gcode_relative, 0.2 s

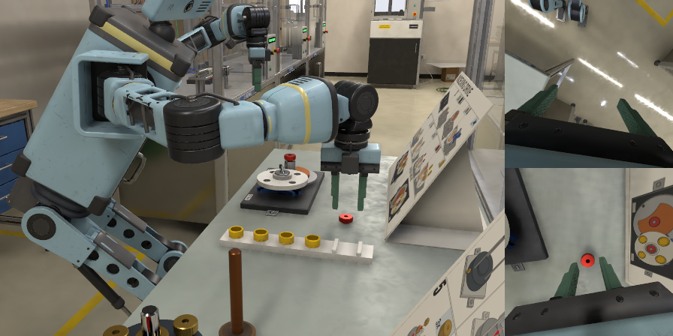R 545 -430 43, 0 1 -100, 97 -25 0, 38. L 406 261 176, 0 1 -100, 0 100 1, 110. Base. Camera 310 -1318 422, 5 95 -32, 100 -5 -1

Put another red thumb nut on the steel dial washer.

T1 G91 G1 X-1.0 Y0.1 Z-5.2
